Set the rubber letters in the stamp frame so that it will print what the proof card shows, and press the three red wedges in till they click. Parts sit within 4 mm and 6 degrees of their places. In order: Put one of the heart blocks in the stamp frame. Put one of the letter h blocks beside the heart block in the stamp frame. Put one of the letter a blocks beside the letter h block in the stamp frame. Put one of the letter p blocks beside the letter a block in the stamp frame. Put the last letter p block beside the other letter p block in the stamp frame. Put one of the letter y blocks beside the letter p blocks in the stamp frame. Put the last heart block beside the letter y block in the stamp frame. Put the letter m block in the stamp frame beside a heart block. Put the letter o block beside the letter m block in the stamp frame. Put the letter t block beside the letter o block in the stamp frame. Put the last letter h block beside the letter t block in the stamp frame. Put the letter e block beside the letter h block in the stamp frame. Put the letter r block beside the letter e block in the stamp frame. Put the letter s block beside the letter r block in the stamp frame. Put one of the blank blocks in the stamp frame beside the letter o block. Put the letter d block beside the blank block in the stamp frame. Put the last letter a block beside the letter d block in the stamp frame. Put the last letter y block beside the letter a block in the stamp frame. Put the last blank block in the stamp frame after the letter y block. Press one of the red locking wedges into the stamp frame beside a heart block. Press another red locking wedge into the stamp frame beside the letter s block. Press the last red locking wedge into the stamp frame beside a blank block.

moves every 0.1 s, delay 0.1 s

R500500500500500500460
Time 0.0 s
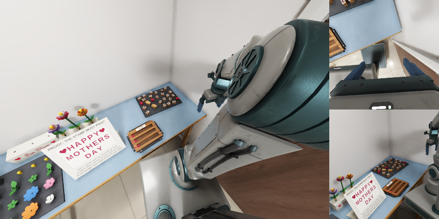C552 R561618342501600500596499529110e533519269

R497496503500498500460
R491490509500495500460
R482482519500491500462
R473477528500486500500
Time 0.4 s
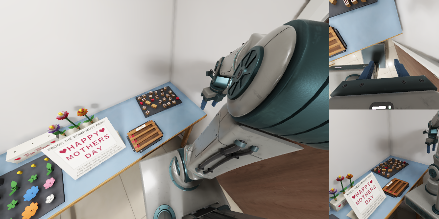C552 R558615346501600500594499535032e533519270

R465478537500482500500
R459484542500479500500
R456491545500477500500
R455497546500477501500
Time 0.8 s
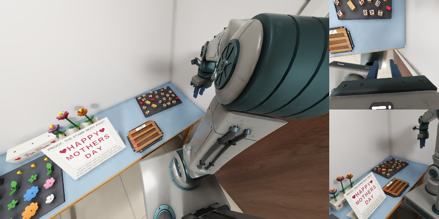C552 R542608362501600500580499560032e529519280

R456499546500477501500
R456500546500477501500
R456500546501477500500
R456501545501477500500
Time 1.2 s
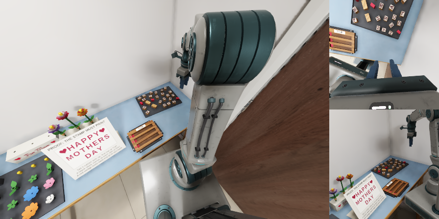C552 R525607380501600500557500582032e522522297

R456501545501477501500
R456500546500477501500
R456500546500477501500
R456500546501477500500
